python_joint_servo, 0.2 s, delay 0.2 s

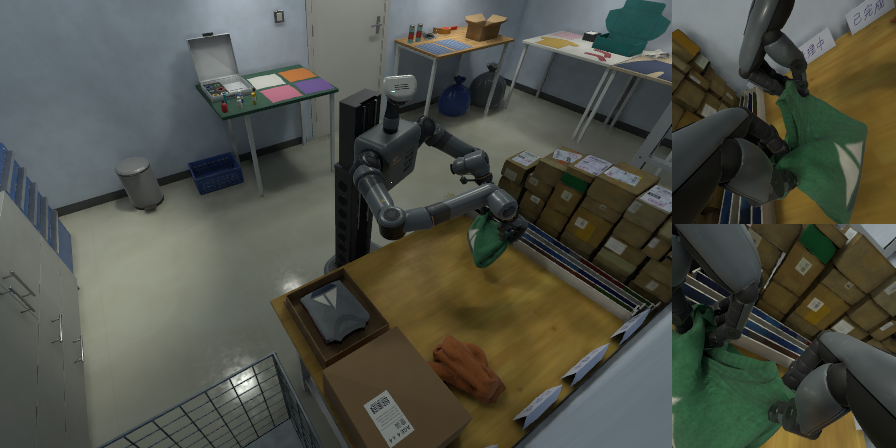R joints 69 53 -53 99 88 -65 -3, 620 -48 206, 0 1 -100, 49 87 1, 1, tips 16 31 123, 24 49 124, 6 48 125, -13 48 121. L joints 54 37 -46 126 37 -106 70, 517 20 204, 0 0 -100, -100 7 0, 3, tips 17 -41 123, 25 -63 123, 6 -56 126, -13 -54 121. Torso joints 547. Base. Camera 733 -1140 1103, -48 56 -68, 76 65 0
right.servo_j([1.213, 0.927, -0.917, 1.730, 1.540, -1.130, -0.050])
right.gripper.move(0.001)
right.move_thumb(0.016, 0.031, 0.123)
right.move_index(0.024, 0.049, 0.124)
right.move_middle(0.006, 0.048, 0.125)
right.move_ring(-0.013, 0.048, 0.121)
left.servo_j([0.939, 0.643, -0.804, 2.203, 0.647, -1.845, 1.215])
left.gripper.move(0.003)
left.move_thumb(0.017, -0.041, 0.123)
left.move_index(0.025, -0.063, 0.123)
left.move_middle(0.006, -0.056, 0.126)
left.move_ring(-0.013, -0.054, 0.121)
torso.move(0.547)
base.move(0.000, 0.000, 0.000)

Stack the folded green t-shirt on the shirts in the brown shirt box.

right.servo_j([1.226, 1.007, -0.870, 1.730, 1.566, -1.176, -0.016])
right.move_thumb(0.020, 0.062, 0.111)
right.move_index(0.023, 0.031, 0.116)
right.move_middle(0.006, 0.038, 0.120)
right.move_ring(-0.012, 0.047, 0.120)
left.servo_j([1.050, 0.591, -0.789, 2.114, 0.721, -1.814, 1.142])
left.gripper.move(0.000)
left.move_thumb(0.020, -0.065, 0.111)
left.move_index(0.024, -0.053, 0.120)
left.move_middle(0.006, -0.044, 0.121)
